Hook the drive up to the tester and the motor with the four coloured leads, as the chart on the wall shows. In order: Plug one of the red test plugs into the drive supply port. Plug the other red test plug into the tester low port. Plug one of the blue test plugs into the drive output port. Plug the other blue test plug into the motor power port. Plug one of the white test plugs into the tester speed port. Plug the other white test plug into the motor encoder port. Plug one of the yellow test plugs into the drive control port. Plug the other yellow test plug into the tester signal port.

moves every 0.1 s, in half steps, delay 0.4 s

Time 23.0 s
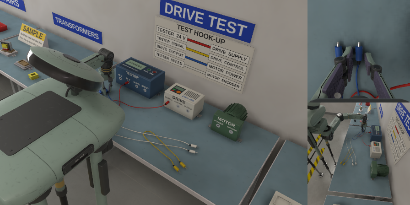C537 R445754621498600505591500541023e399698541

hold
hold
hold
R501484501
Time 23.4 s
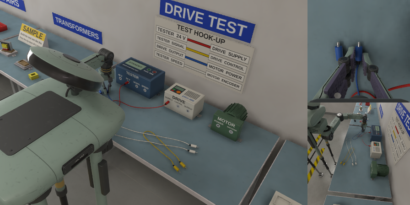C537 R445754621498600505591500541013e399698541

R503466500e506478497
R513444493500502500500e508466494
R525432483500504500500
R549424467500510500500
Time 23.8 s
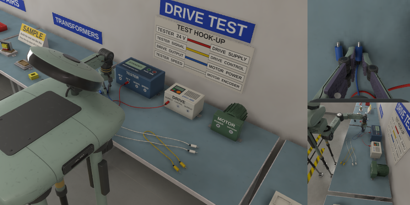C537 R445754621498600505591500541012e399698541

R570426453500518500500e515460495
R591430440500526500500e523456497
R603440433499530501500e528464502
R613460426497532500500e531476508
